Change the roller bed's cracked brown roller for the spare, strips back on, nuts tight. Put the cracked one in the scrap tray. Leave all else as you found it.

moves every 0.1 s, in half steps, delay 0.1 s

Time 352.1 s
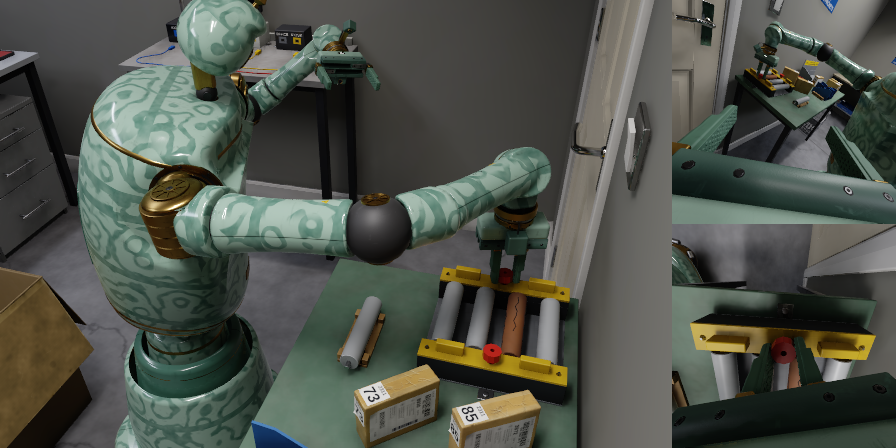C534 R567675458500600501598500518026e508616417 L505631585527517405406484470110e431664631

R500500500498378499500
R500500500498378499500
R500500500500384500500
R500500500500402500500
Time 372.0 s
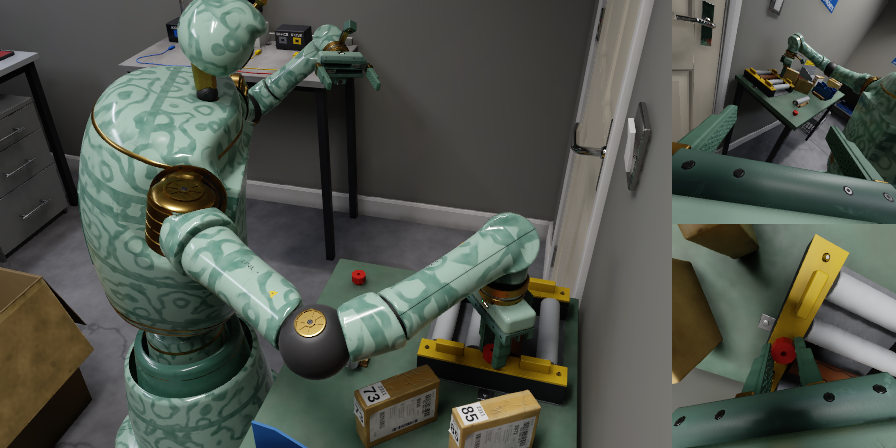C534 R551676413501600501452500588026e486635384 L505631585527517405406484470110e431664631

R497498500500392500500
R498498499500382500500
R498498499500380500500
R498498499500380500500
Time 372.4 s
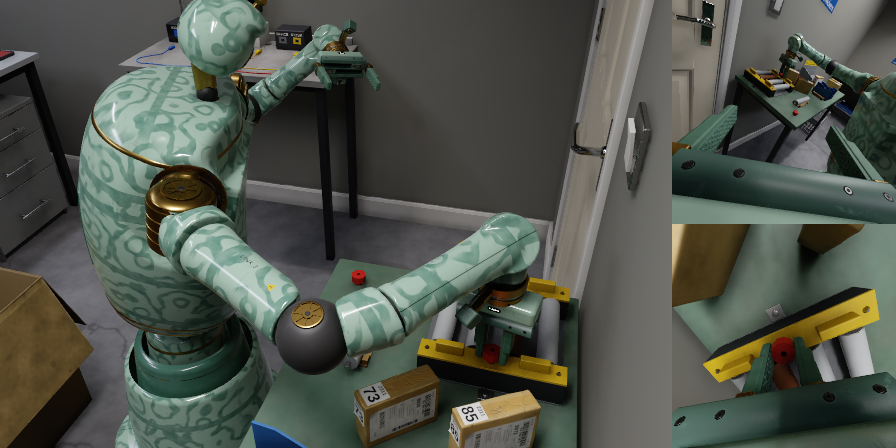C534 R551676413501600502402500522026e486632383 L505631585527517405406484470110e431664631

R498498499498380499500
R500498497498380499500
R500498497498380499500
R501498498498380499500
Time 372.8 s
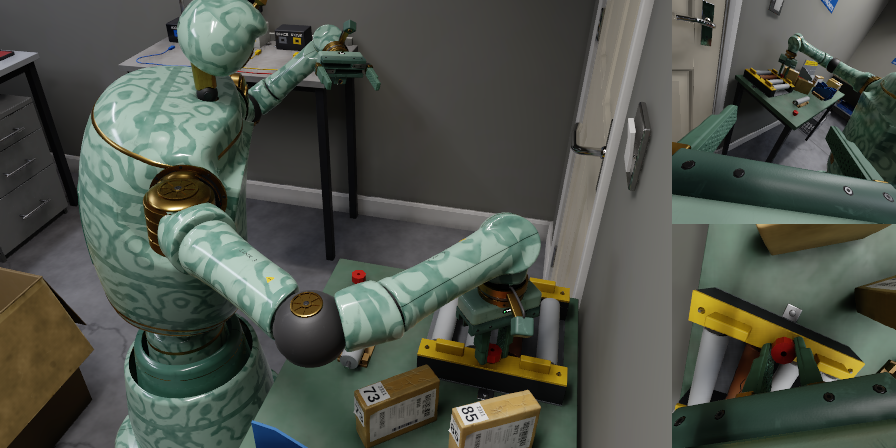C534 R551676413500600502414501449026e485628383 L505631585527517405406484470110e431664631

R501498498498380499500
R501498498498378499500
R501498498498380499500
R501498498498378499500
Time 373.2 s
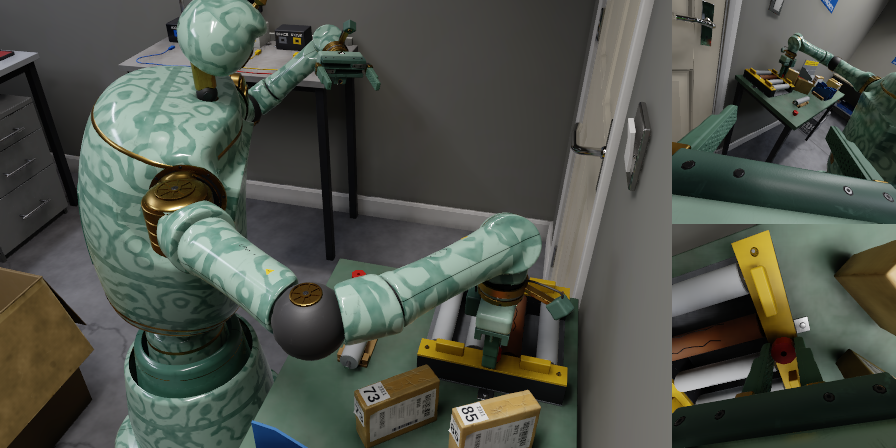C534 R551676413500600502484502401026e485625383 L505631585527517405406484470110e431664631

R501498498500380497500
R503498500500380497500
R503498500500380497500
R503498500500380497500
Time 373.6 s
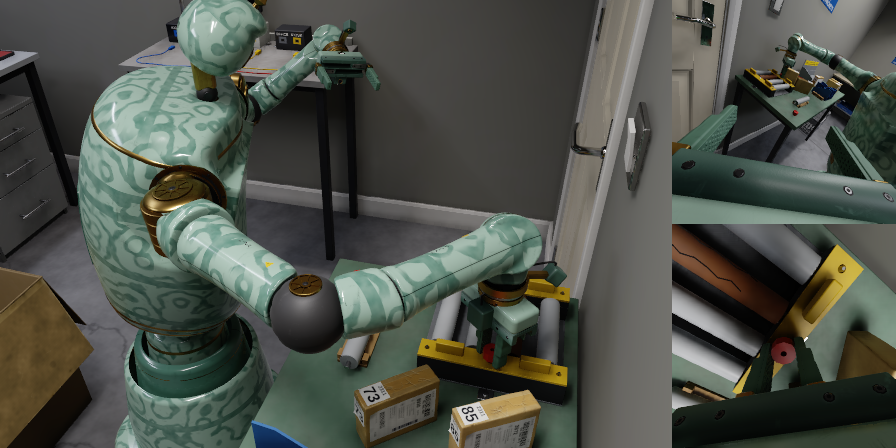C534 R551676413500600501564501424026e485622383 L505631585527517405406484470110e431664631

R502498501500378497500
R502498501500380497500
R502498501498380499500
R500498500498380499500
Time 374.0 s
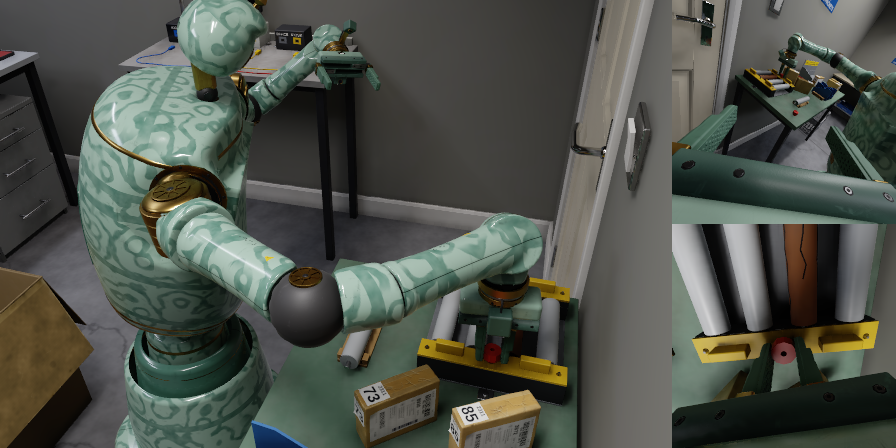C534 R551676413500600501600500500026e485620383 L505631584527517405406484470110e431664631

R500498500498378499500
R499498502501378498500
R499498502501384498500
R499498502501400498500
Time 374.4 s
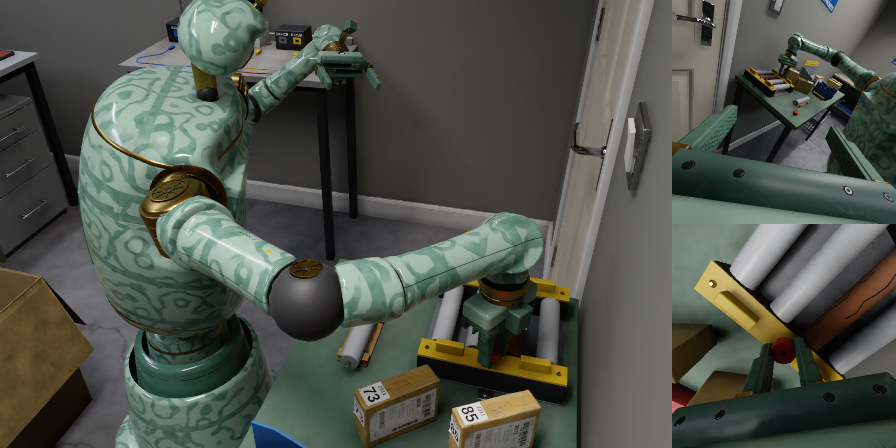C534 R551676413500600501565499576026e485617383 L505631585527517405406484470110e431664631

R497498500500426500511
R497498500501458498500
hold
R498498499500498500500
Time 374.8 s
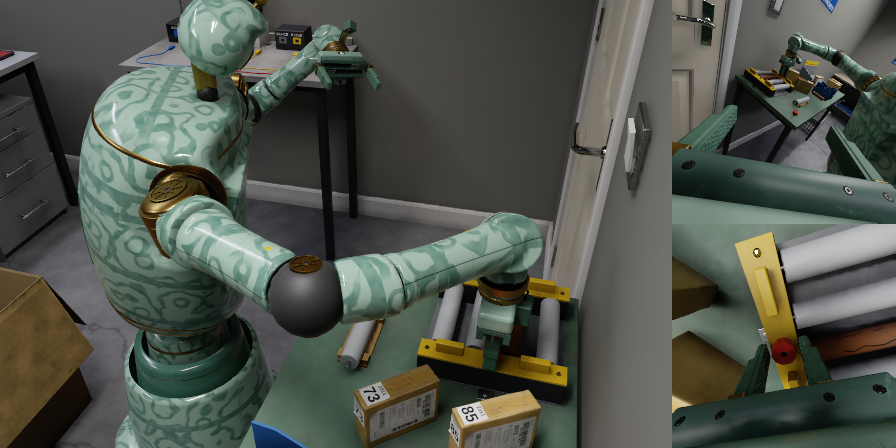C534 R551676413501600502535498594037e485617383 L505631585527517405406484470110e431664631

R500500500500504500500
R500498500500528500500
R500498500500556500500
R500498500500586500500
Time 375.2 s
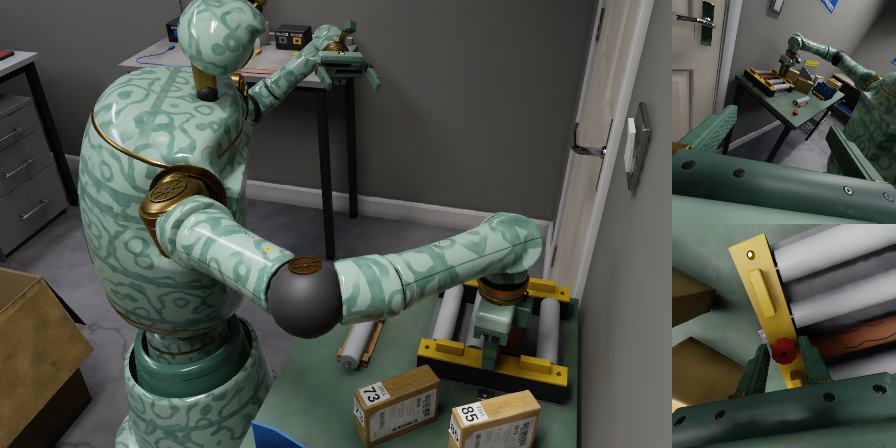C534 R551675413500600501552499585037e485617383 L505631585527517405406484470110e431664631

R500500500500606500500
R498500499500618500500
R498500499500620500500
R499498502500620500500
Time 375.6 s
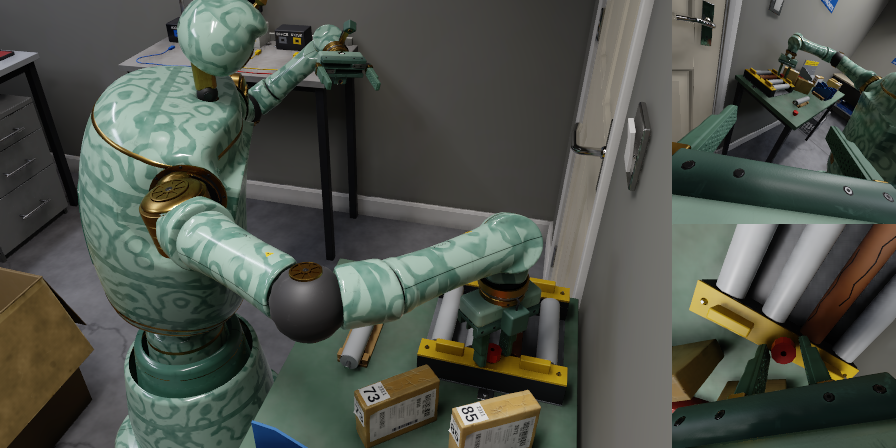C534 R551676413500600501598499522037e485619383 L505631585527517405406484470110e431664631

R499500502500622500500
R499500502500622500500
R498500499500622500500
R500498500500620500500
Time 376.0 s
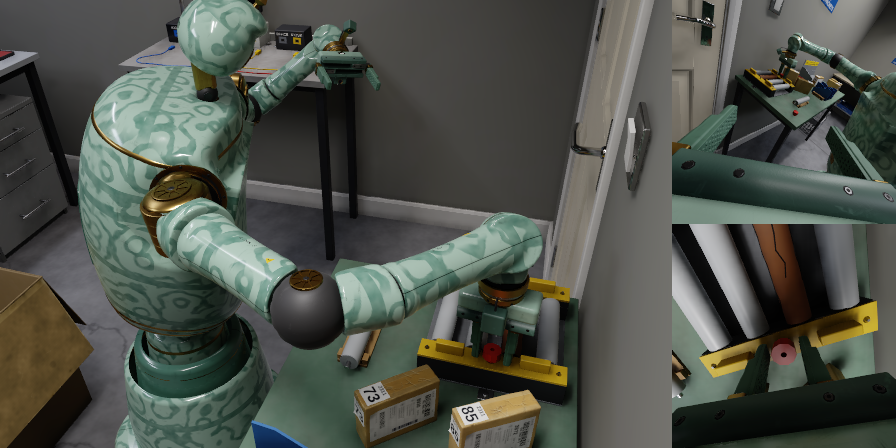C534 R551676413500600501579501438037e485622383 L505631585527517405406484470110e431664631

R499498502500618500500
R499498502500618500500
R498500499500620500500
R498500499500620500500
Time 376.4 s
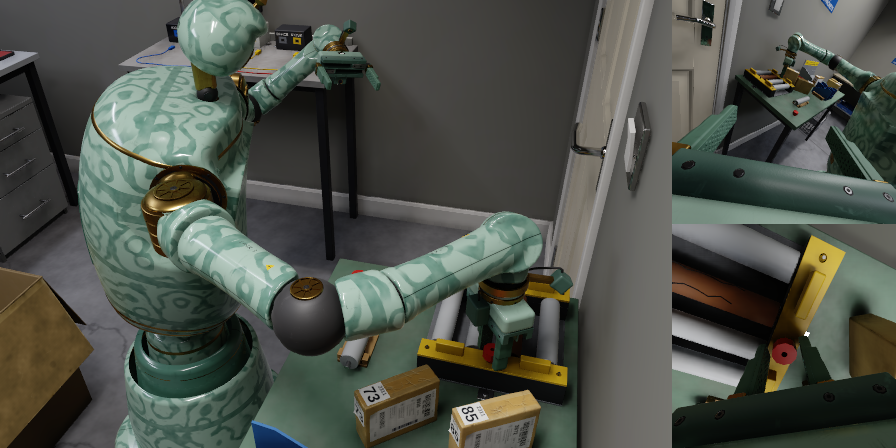C534 R551676413500600501504501400037e485625383 L505631585527517405406484470110e431664631

R499500502500620500500
R499498502500620500500e500506500
R500498500500622500500
R500498500500620500500
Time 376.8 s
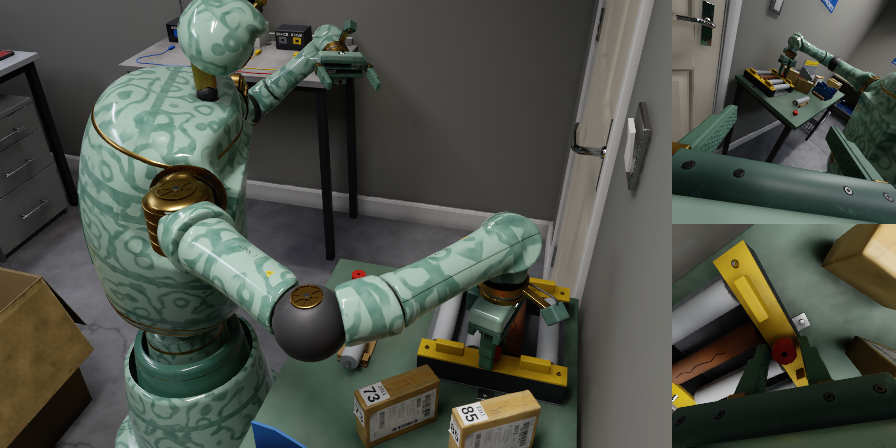C534 R551676413500600501419501441037e485627383 L505631585527517405406484470110e431664631

R500500500500618500500
R500500500500618500500
R499500502500620500500
R497500500500622500500
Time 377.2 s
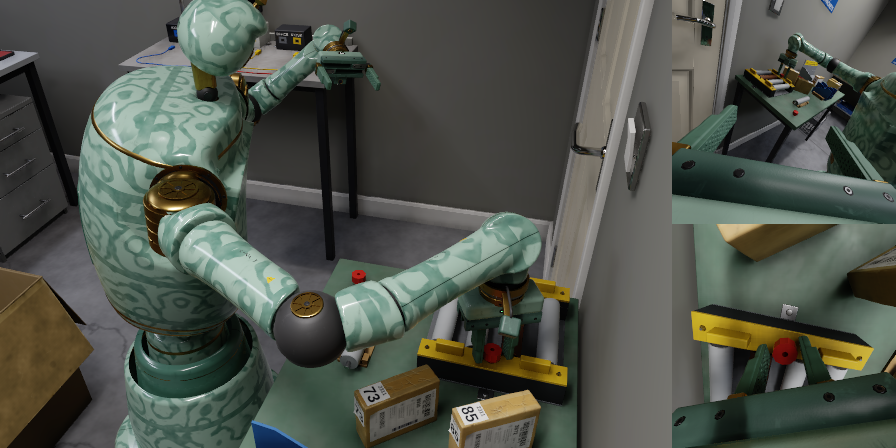C534 R551676413501600501401501512037e486630383 L505631585527517405406484470110e431664631

R498498499500620500500
R500498500502620501500
R500500500502616501500
R500500500500600500500
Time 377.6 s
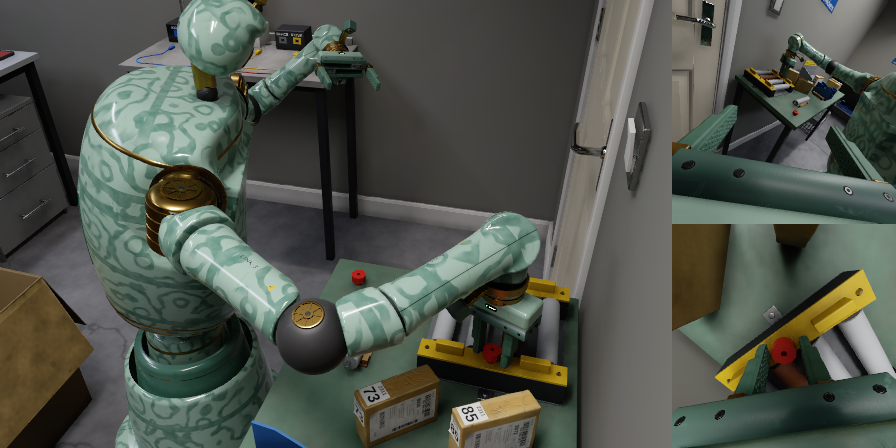C534 R551676413500600501444499583037e486634384 L505631585527517405406484470110e431664631

R499498502500576500463
R499498502500542500500
hold
hold
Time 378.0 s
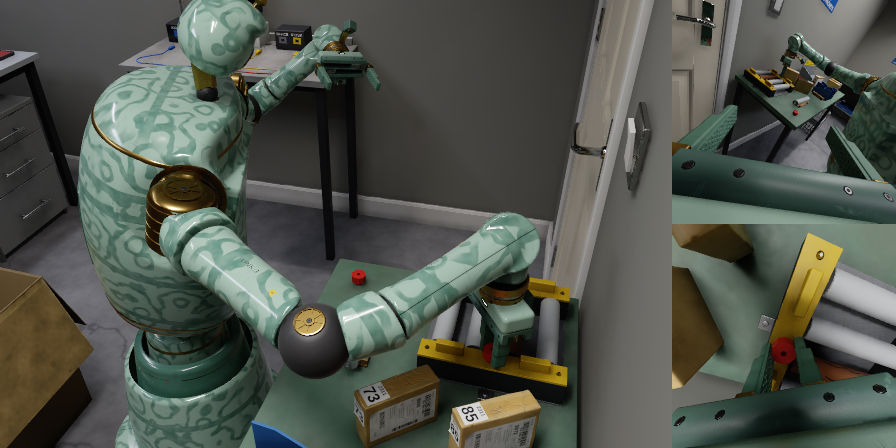C534 R551676413501600501477499597026e486635384 L505631585527517405406484470110e431664631

hold
hold
R497498500500472500500
R497498500500442500500
R497498500500412500500
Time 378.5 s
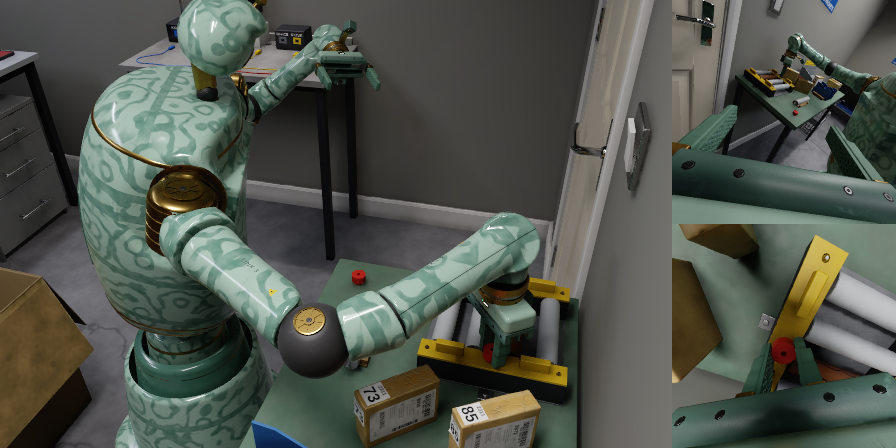C534 R551676413501600501458499591026e486634384 L505631585527517405406484470110e431664631

R498498499498392499500
R498498499498382499500
R498498499498382499500
R498498499498380499500
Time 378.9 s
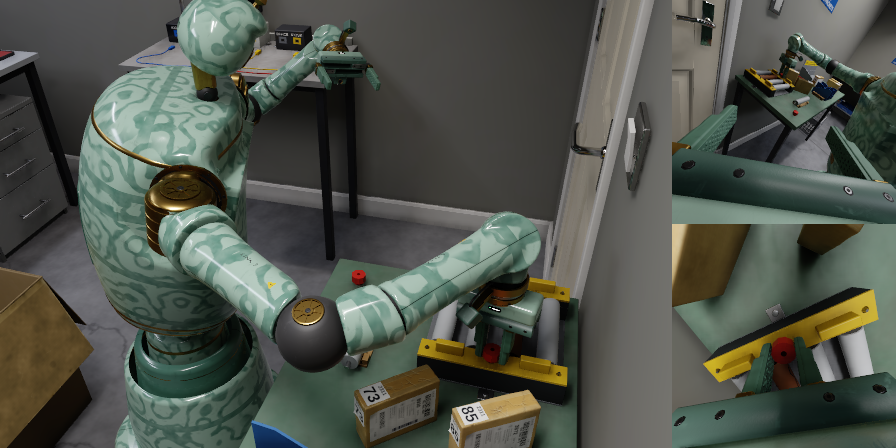C534 R551676413500600501405500533026e486631383 L505631585527517405406484470110e431664631

R498498499498378499500
R500498497498380499500
R501498498498380499500
R501498498498378499500
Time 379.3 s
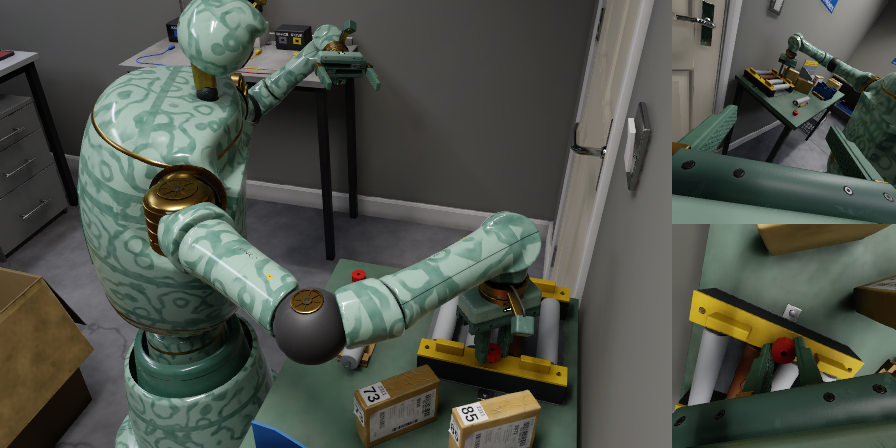C534 R551676413500600501414501449026e486627383 L505631585527517405406484470110e431664631

R501498498500380497500
R501498498500380497500
R501498498500380497500
R501498498500378497500
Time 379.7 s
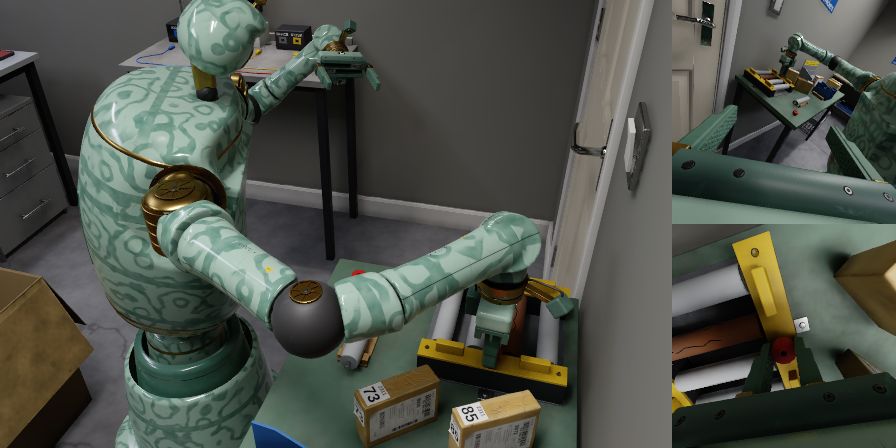C534 R551675413500600501484501401026e485624383 L505631585527517405406484470110e431664631

R501498498498380499500
R501498498498380499500
R501498498498380499500
R503498500498378499500
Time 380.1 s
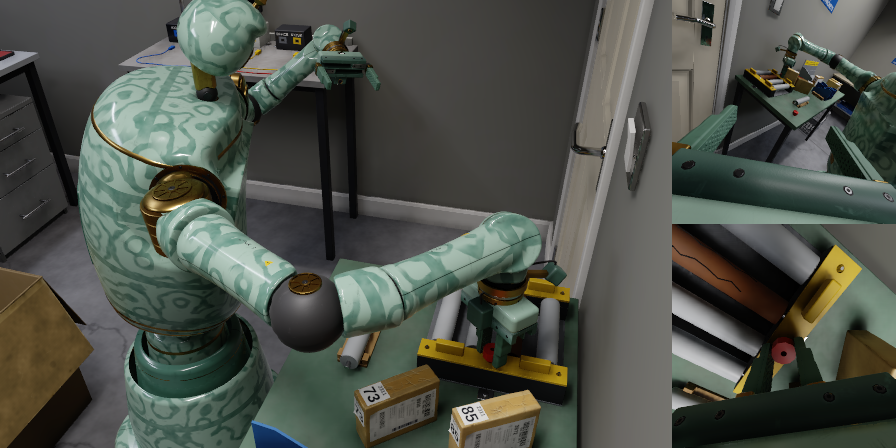C534 R551675413500600501565501424026e485621383 L505631585527517405406484470110e431664631

R502498501500378500500
R500498500500378500500
R500498500498380499500
R500498500498380499500
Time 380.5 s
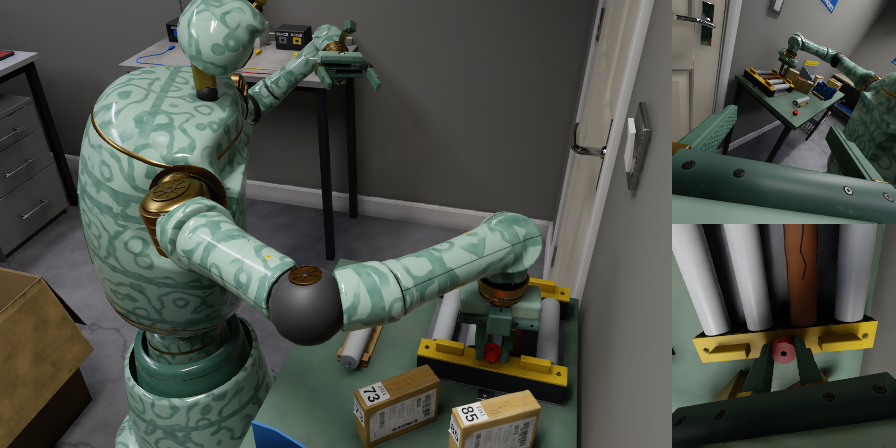C534 R551675413500600501600500501026e485619383 L505631585527517405406484470110e431664631

R500498500500380500500
R500498500500380500500
R500498500498382499500
R498498499500402500500
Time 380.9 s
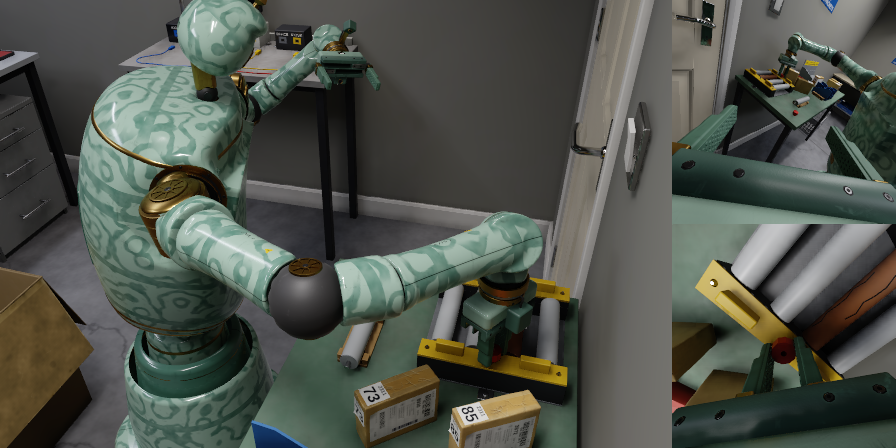C534 R551675413501600501564499576026e485617383 L505631585527517405406484470110e431664631

R498498499500426500511
R498498499498460499500
R497498500500490500500
R499498502500524500500
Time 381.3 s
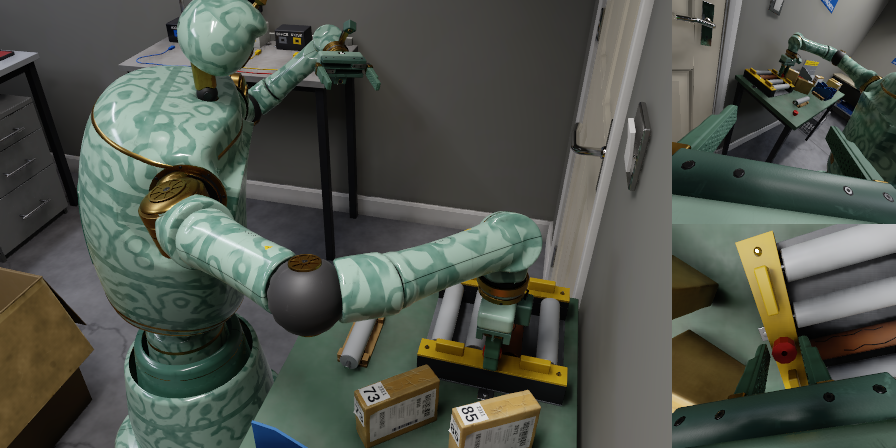C534 R551675413501600501535499594037e485616383 L505631585527517405406484470110e431664631

R500500500500554500500
R500500500500586500500
R498500499501608498500
R497498500501618498500
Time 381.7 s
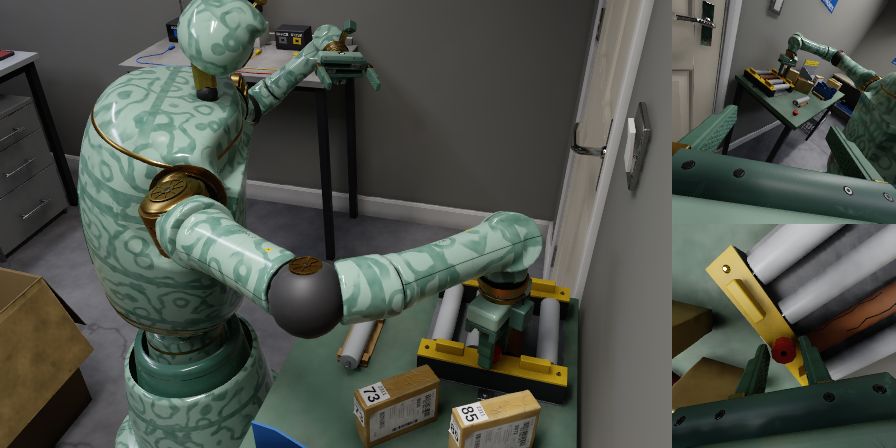C534 R551675413501600501580499560037e485618383 L505631585527517405406484470110e431664631

R497498500500620500500
R500498500502620501500
R500500500501620498500
R500500500501620498500
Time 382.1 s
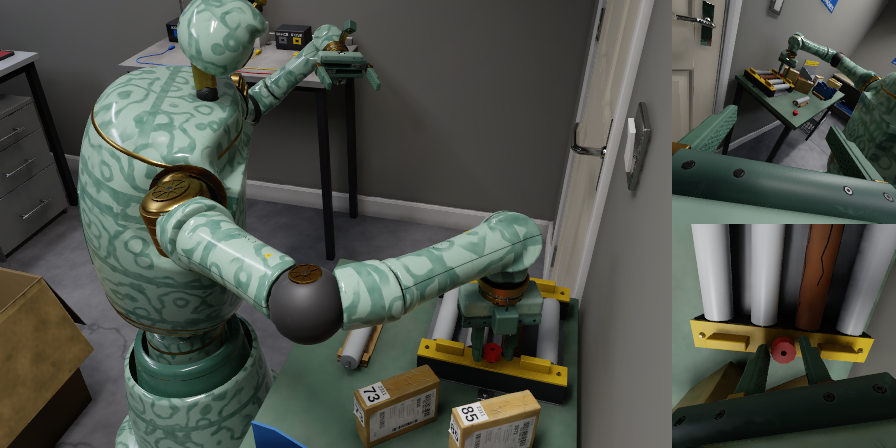C534 R551675413501600501598500479037e485620383 L505631585527517405406484470110e431664631

R499498502500622500500
R499498502500620500500
R500500500500622500500
R498500499501620498500
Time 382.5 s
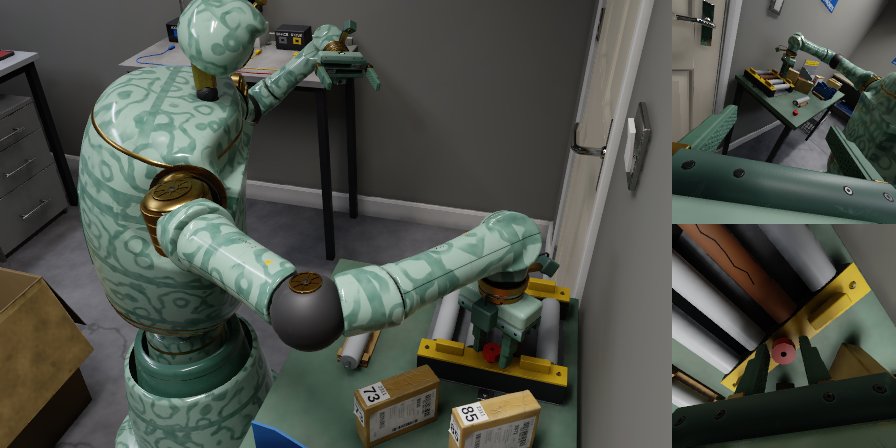C534 R551675413501600501546500411037e485623383 L505631585527517405406484470110e431664631

R500500500501618498500
R499498502500620500500
R499498502502620501500
R500498500500622500500
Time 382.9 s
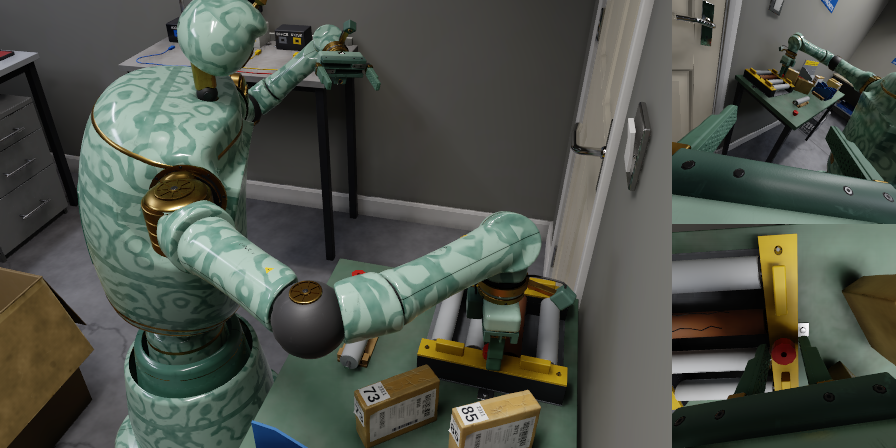C534 R551675413501600501463501407037e485625383 L505631585527517405406484470110e431664631

R498500499500620500500
R499500502500620500500
R499500502500618500500
R499500502500620500500
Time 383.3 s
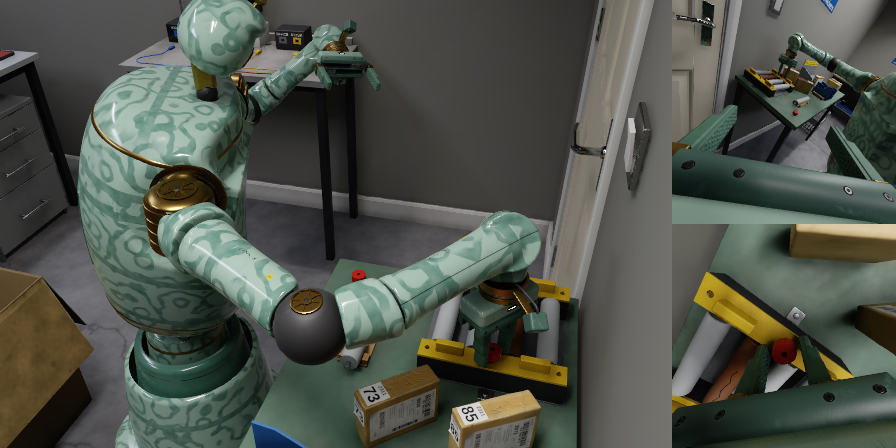C534 R551675413501600501405501468037e486629383 L505631585527517405406484470110e431664631

R500498500501622498500
R500498500501622498500
R498500499502622501500e502510501
R498500499502620501500
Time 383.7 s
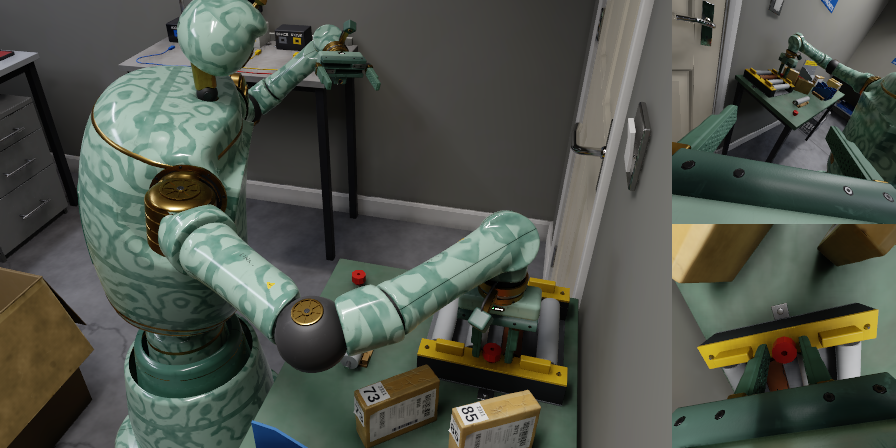C534 R551675413501600501415500552037e486632383 L505631585527517405406484470110e431664631

R500500500500616500500
R499498502500598500500
R497498500500574500463
R497498500500542500500
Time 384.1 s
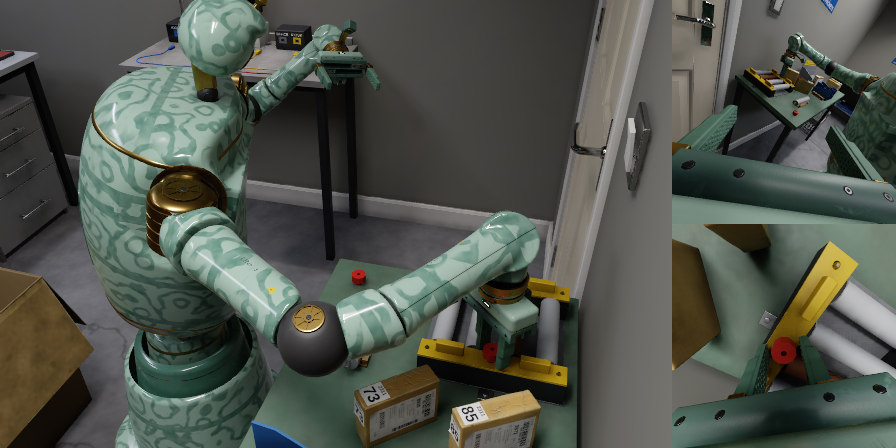C534 R551675413501600501470499595032e486634384 L505631585527517405406484470110e431664631

R500500500
R500500500500502500500
hold
hold
R500502500500472500500
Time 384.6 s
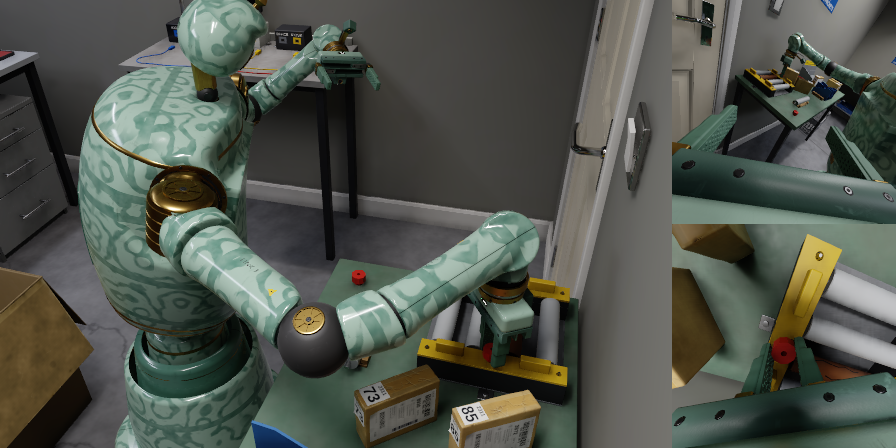C534 R551675413501600501476499597027e486635384 L505631585527517405406484470110e431664631

R500502500500442500500
R500502500500414500500
R500502500500392500500
R500502500500382500500
